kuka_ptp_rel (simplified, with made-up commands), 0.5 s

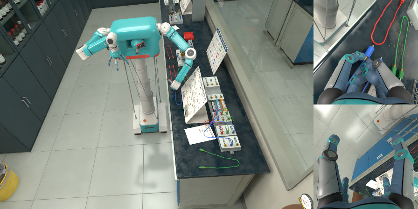R joints 86 40 -46 102 99 -115 -8, 401 -120 1290, 0 0 -100, 0 100 0, 126, tips 0 -73 123, 72 0 123, 0 72 123, -72 0 123. L joints 48 50 -87 81 -80 88 -144, 263 327 872, -71 1 -70, -70 1 71, 0, tips 0 -17 96, 10 0 123, 0 16 68, -6 0 123. Torso joints 615. Base. Camera 1710 215 2226, -67 -4 -74, 3 100 -8

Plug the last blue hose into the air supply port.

L: PTP_REL {A1 0.73, A2 1.57, A3 0.45, A4 2.55, A5 0.55, A6 0.73, A7 1.18}
